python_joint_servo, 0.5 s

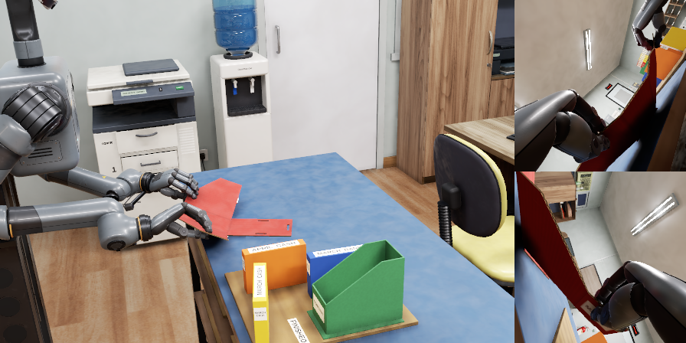R joints -51 8 -18 135 31 5 -67, 404 -250 106, 80 -31 -51, 60 44 66, 0, tips 17 40 124, 24 55 125, 6 52 124, -13 49 120. L joints -30 26 -35 115 0 17 -15, 421 70 70, 80 -31 -52, -31 53 -79, 0, tips 17 -40 123, 24 -54 125, 6 -52 124, -13 -50 120. Torso joints 757. Base. Camera 217 -1538 765, 23 90 -36, 96 -27 -6
right.servo_j([-0.896, 0.133, -0.311, 2.361, 0.546, 0.093, -1.161])
right.gripper.move(0.000)
right.move_thumb(0.017, 0.040, 0.124)
right.move_index(0.024, 0.055, 0.125)
right.move_middle(0.006, 0.052, 0.124)
right.move_ring(-0.013, 0.049, 0.120)
left.servo_j([-0.520, 0.452, -0.617, 2.013, -0.008, 0.299, -0.264])
left.gripper.move(0.000)
left.move_thumb(0.017, -0.040, 0.123)
left.move_index(0.024, -0.054, 0.125)
left.move_middle(0.006, -0.052, 0.124)
left.move_ring(-0.013, -0.050, 0.120)
torso.move(0.757)
base.move(0.000, 0.000, 0.000)

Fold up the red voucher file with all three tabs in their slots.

right.servo_j([-0.655, -0.014, -0.244, 2.458, 0.207, -0.598, -1.040])
right.move_thumb(0.022, 0.073, 0.107)
right.move_index(0.023, 0.037, 0.117)
right.move_middle(0.006, 0.043, 0.119)
right.move_ring(-0.013, 0.046, 0.119)
left.servo_j([-0.244, 0.734, -0.694, 2.137, 0.023, -0.043, -0.090])
left.move_thumb(0.021, -0.069, 0.108)
left.move_index(0.022, -0.035, 0.115)
left.move_middle(0.006, -0.045, 0.120)
